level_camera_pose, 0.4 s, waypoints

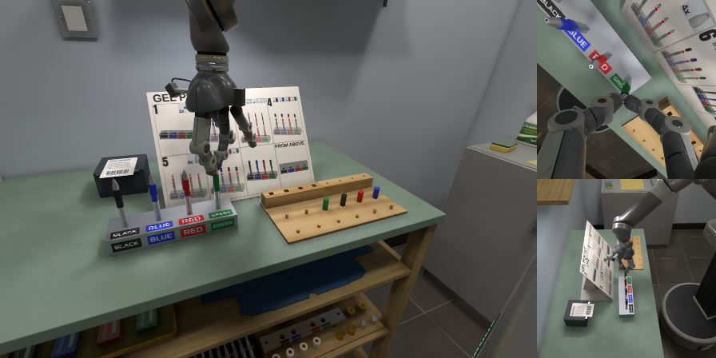R -106 232 525, -2 100 -6, 36 6 93, 1, tips 0 -18 177, 30 125 157, 0 7 177, -30 125 157. Camera 389, 1 46 89, 100 -3 0
R473558381498600494536506593001t500500500i500500500m500500500r500500500

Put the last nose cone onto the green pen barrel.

R474558381494600498594506534000t500507497m500493496r500501501
